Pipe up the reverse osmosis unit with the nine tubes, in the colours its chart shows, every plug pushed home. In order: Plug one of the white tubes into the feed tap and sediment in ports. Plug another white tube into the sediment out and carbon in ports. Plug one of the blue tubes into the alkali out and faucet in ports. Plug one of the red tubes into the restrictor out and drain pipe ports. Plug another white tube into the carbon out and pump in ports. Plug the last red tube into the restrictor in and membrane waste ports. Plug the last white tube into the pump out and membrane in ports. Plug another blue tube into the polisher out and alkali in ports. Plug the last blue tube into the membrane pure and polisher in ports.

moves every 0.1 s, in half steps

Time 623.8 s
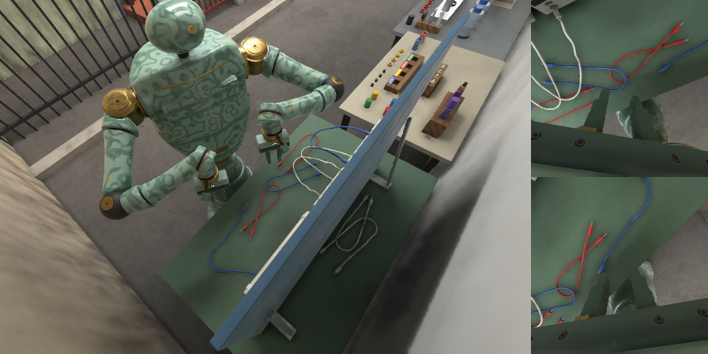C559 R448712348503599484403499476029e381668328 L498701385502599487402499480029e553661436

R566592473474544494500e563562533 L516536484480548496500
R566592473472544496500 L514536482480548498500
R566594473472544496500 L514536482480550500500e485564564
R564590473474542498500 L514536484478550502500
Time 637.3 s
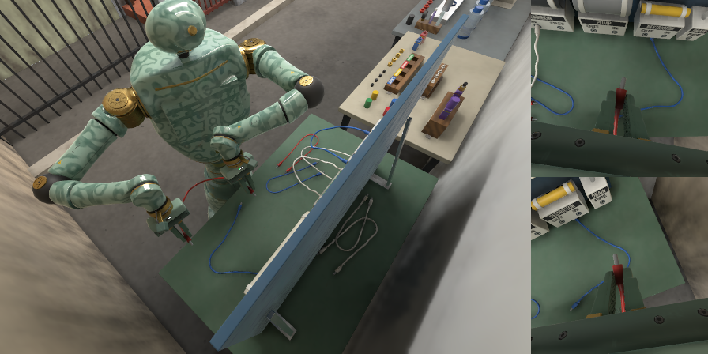C559 R426696309527591468424500435012e339650334 L477696352527591468424500435012e526629398

hold
hold
hold
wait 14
B502497503
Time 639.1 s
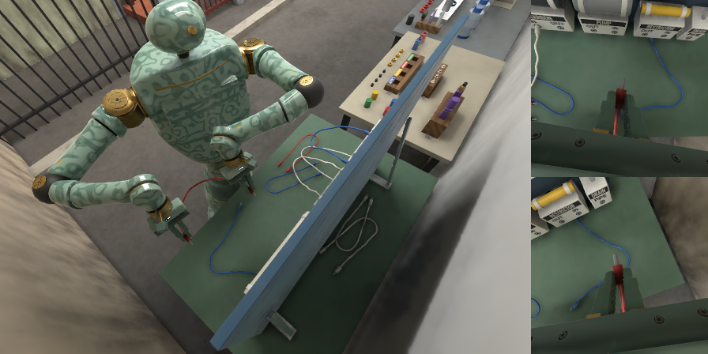C559 R426696309527591468424500435012e339650334 L477696352527591468424500435012e526629398

B507490509
B513482516
B519475522
B522470527
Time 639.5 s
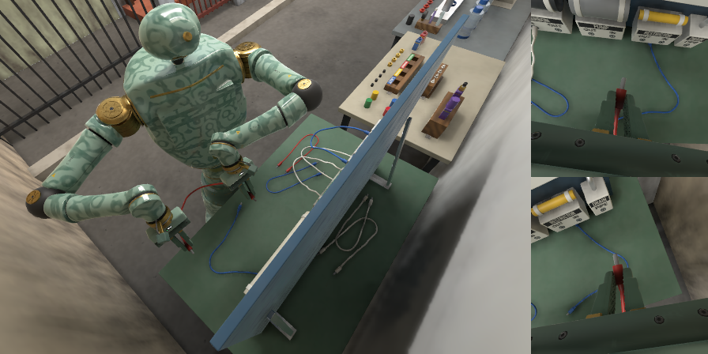C559 R429696300529591469427500431012e340650323 L477696345529591469427500431012e525629394

B524468530
B525467531
B524468529
B522472526
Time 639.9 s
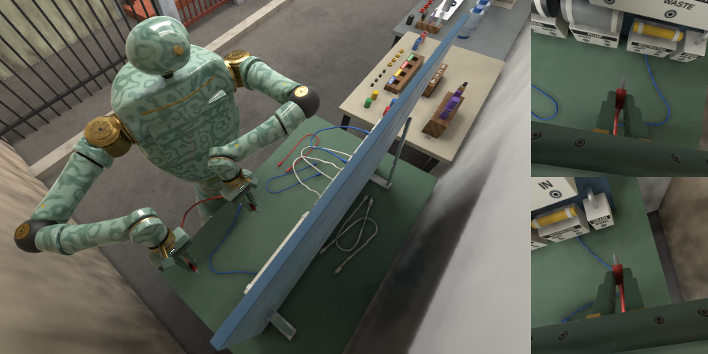C559 R435696285532591472433500425012e344650300 L479696334532591472433500425012e522629387

B517478521
R502498504 B511485514
B505492506
hold
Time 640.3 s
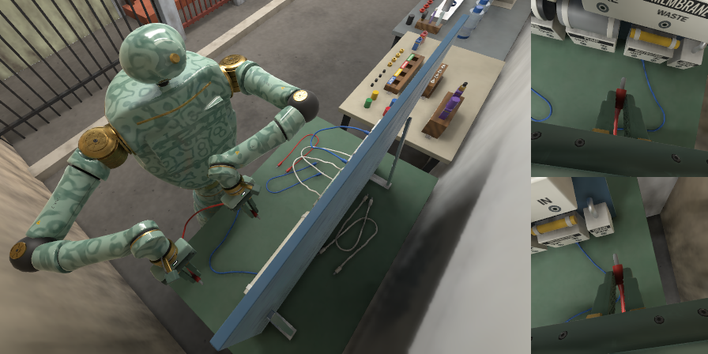C559 R438696279533591473436500423012e347650288 L480696330533591473436500423012e521629384

hold
hold
hold
hold
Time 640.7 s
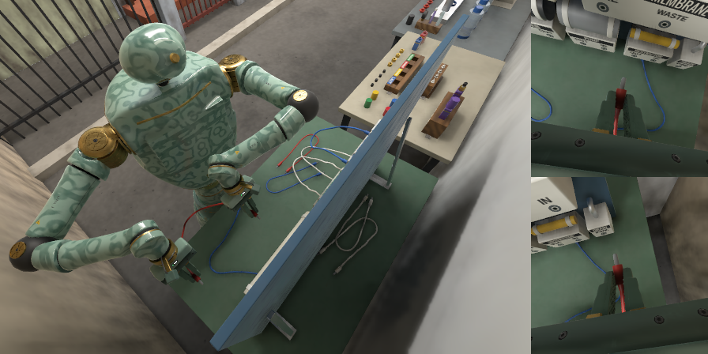C559 R438696279533591473436500423012e347650288 L480696330533591473436500423012e521629384

R502510500 L502510498
R508526498 L504526494
R514550494498500498500 L508550488
R520570490 L512570484
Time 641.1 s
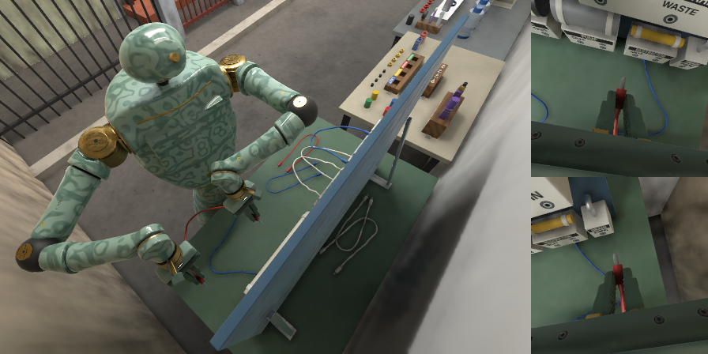C559 R440704278533590473436500423012e349653288 L481704328533591473436500423012e521634383

R526590488498500496500 L516592478
R530604488496500496500 L520606476498500498500
R530610486496500496500 L520612474
R532610485 L520610474
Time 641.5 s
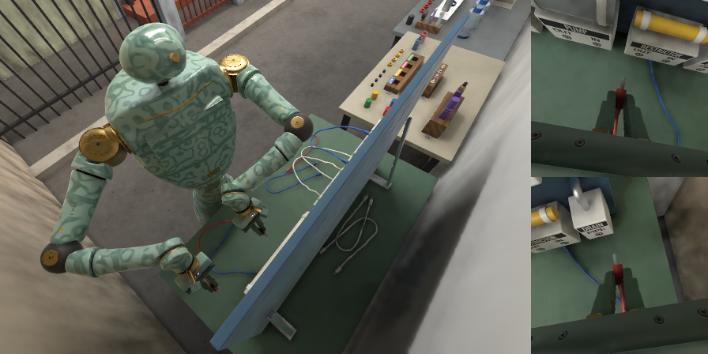C559 R446727275534589471436500423012e354664289 L485726322533590473436501423012e519650381

R532604483498500496500 L522604474
R532596483496500496500 L524596474
R530580484496500496500 L522578476
R526562486e532528507 L520556480498500498500
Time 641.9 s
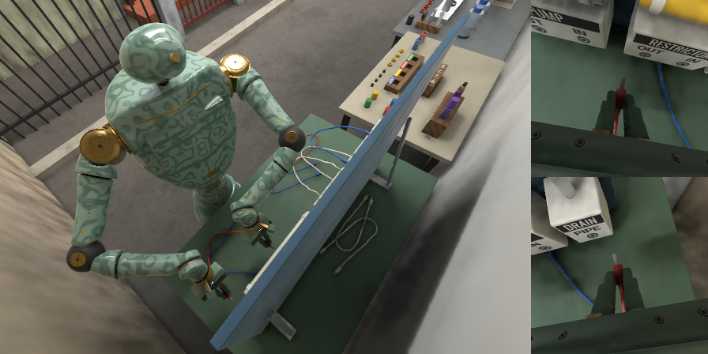C559 R452746272536588470436500423012e362675292 L490745317533590473436500423012e514664382

R518540488498500498500e526514504 L514536486
R512522492 L508520492
R506510498 L502508498
hold
